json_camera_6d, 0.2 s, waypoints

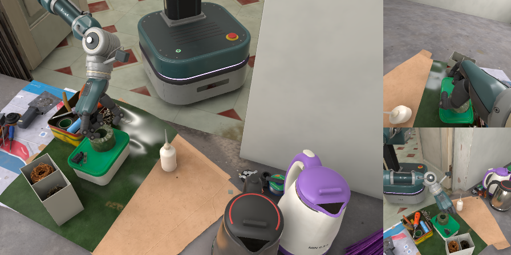R -215 11 827, 33 81 48, -64 57 -52, 28, tips 16 17 108, 16 77 109, 6 44 75, -10 40 66, -22 39 59. Camera 785, -1 -67 -74
{"arm": {"position": [-0.215, 0.011, 0.827], "rotation": [0.693, 0.132, -0.709, -0.639, 0.567, -0.519], "gripper": 0.028, "thumb": [0.016, 0.017, 0.108], "index": [0.016, 0.077, 0.109], "middle": [0.006, 0.044, 0.075], "ring": [-0.010, 0.040, 0.066], "little": [-0.022, 0.039, 0.059]}}

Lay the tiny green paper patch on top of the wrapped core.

{"arm": {"position": [-0.179, 0.039, 0.801], "rotation": [0.737, 0.087, -0.670, -0.573, 0.605, -0.552], "gripper": 0.015, "thumb": [0.017, 0.027, 0.106], "index": [0.017, 0.068, 0.108], "middle": [0.006, 0.043, 0.075], "ring": [-0.010, 0.040, 0.066], "little": [-0.021, 0.039, 0.059]}}
